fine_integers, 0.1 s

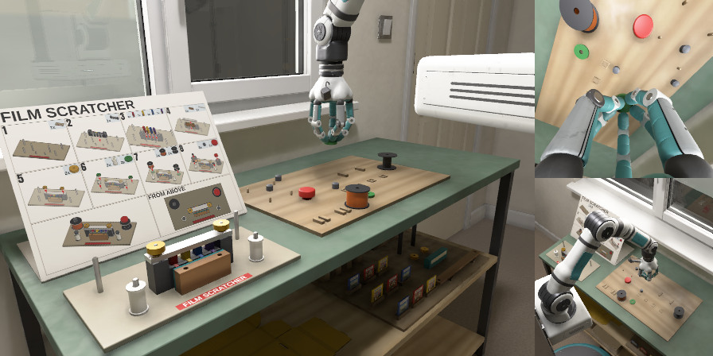R 589 85 899, 1 -1 -100, 100 -5 1, 16, tips 0 -12 143, 17 -7 146, 10 14 145, -11 14 145, -18 -8 146. Base. Camera -280 626 1103, 88 -37 -29, -39 -92 -2
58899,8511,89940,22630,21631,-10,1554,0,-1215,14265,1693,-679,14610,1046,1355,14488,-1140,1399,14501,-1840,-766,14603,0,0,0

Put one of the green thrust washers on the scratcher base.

55560,13818,89973,22215,22177,32,61,0,-1207,14243,657,-232,14041,530,727,14065,-567,785,14080,-872,-293,14039,-14,-22,0
